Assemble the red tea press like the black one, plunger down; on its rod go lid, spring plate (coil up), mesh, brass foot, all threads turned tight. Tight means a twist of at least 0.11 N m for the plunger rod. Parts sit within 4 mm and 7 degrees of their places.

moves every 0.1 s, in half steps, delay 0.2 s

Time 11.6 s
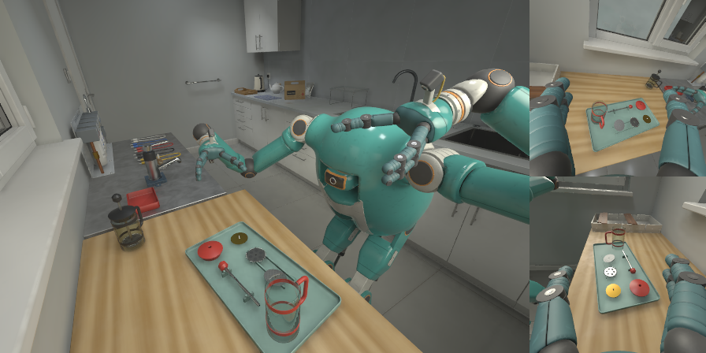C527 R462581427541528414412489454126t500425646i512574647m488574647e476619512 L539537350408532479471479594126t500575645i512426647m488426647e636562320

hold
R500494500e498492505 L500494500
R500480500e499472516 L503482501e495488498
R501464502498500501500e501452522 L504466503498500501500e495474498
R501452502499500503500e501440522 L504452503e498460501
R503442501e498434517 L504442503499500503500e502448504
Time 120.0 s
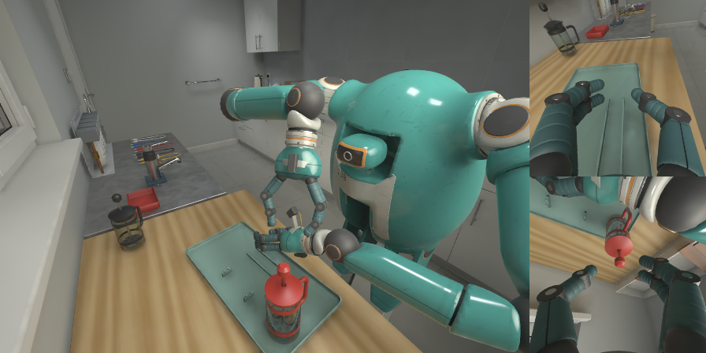C527 R509573348485590460592498462058t500462646i512537646m488537647e477532434 L497613389432537563572520567037t500528645i512473647m488473646e592586302

hold
hold
R500502500
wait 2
L515492510t500508500i500492500m500492500
L529484521t500509500i500491500m500491500
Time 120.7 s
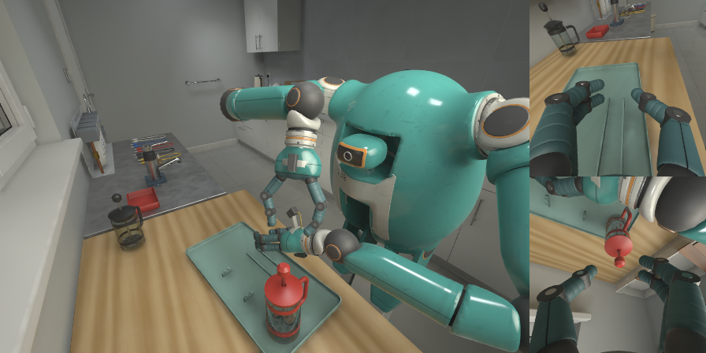C527 R509573348485591460593498462058t500462646i512537646m488537647e477532434 L497613389432537563572520567037t500528645i512473647m488473646e592586302

L542478528
L545474530m500496500
L542476528
L535480522
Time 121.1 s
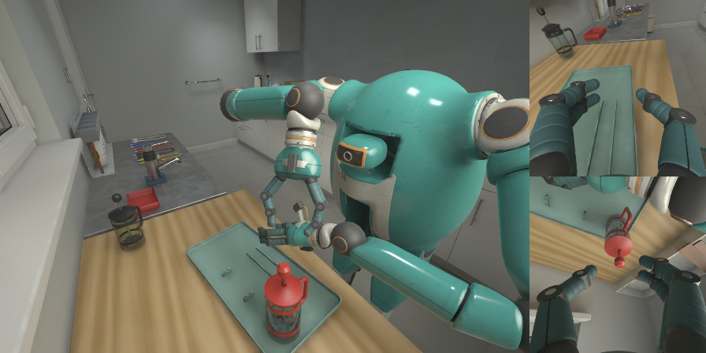C527 R509573348485591460593498462058t500462646i512537646m488537647e477532434 L503610393432537563572520567053t500536645i512465647m488465646e598591305

L521488514
hold
hold
hold
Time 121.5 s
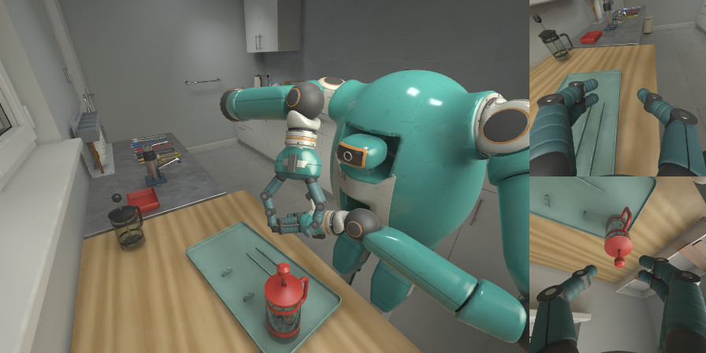C527 R509573348485591460593498462058t500462646i512537646m488537647e477532434 L509606397431537562572520567055t500537645i512465647m488464646e600594306

hold
hold
hold
hold
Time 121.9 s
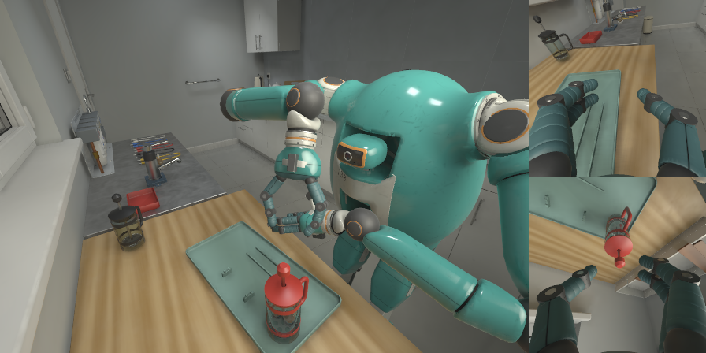C527 R509573348485591460593498462058t500462646i512537646m488537647e477532434 L509606397431537563572520567055t500537645i512465647m488464646e600594306

hold
hold
L501500502
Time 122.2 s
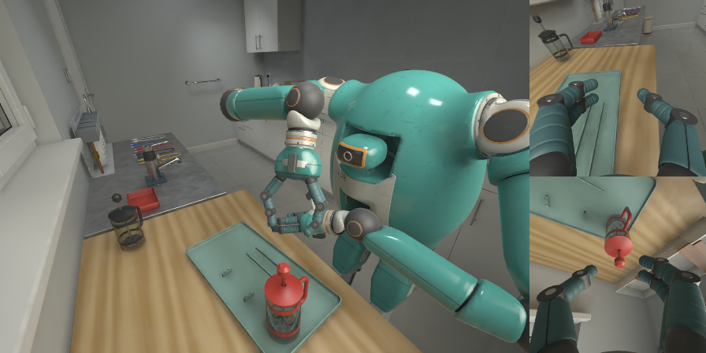C527 R509573348485591460593498462058t500462646i512537646m488537647e477532434 L509606397432537563572520567055t500537645i512465647m488464646e600594306

done
